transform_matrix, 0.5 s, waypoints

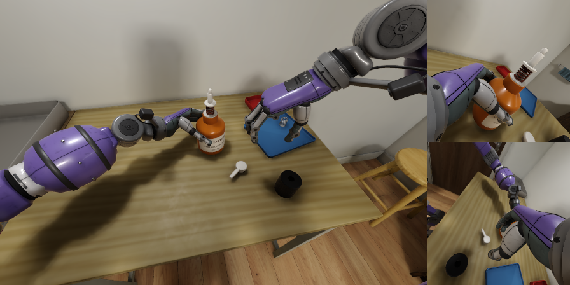R 392 -207 153, 0 0 -100, 33 94 0, 57, tips 15 11 125, 24 83 126, 6 82 125, -10 41 66. L 536 -104 68, -36 -84 -40, -92 40 -1, 79, tips 16 6 125, 21 -87 126, 5 -88 126, -12 -87 122. Base. Head -15 48. Camera 183 -20 411, 64 -17 -75, -26 -97 0
right matrix: -0.943 0.334 0.002 0.392 0.334 0.943 0.000 -0.207 -0.002 0.001 -1.000 0.153; gripper: 0.057; thumb: 0.015 0.011 0.125; index: 0.024 0.083 0.126; middle: 0.006 0.082 0.125; ring: -0.010 0.041 0.066
left matrix: -0.167 -0.917 -0.361 0.536 -0.368 0.398 -0.840 -0.104 0.915 -0.008 -0.404 0.068; gripper: 0.079; thumb: 0.016 0.006 0.125; index: 0.021 -0.087 0.126; middle: 0.005 -0.088 0.126; ring: -0.012 -0.087 0.122
base: 0.000 0.000 0.000
head: -0.261 0.841

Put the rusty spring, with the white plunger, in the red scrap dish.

right matrix: -0.942 0.335 0.006 0.487 0.335 0.942 0.001 -0.135 -0.005 0.003 -1.000 0.232; middle: 0.006 0.082 0.126; ring: -0.010 0.041 0.065
left matrix: -0.160 -0.917 -0.366 0.535 -0.372 0.399 -0.838 -0.103 0.914 0.002 -0.405 0.065; gripper: 0.064; thumb: 0.015 -0.020 0.128; index: 0.020 -0.067 0.125; middle: 0.004 -0.078 0.124; ring: -0.012 -0.083 0.122
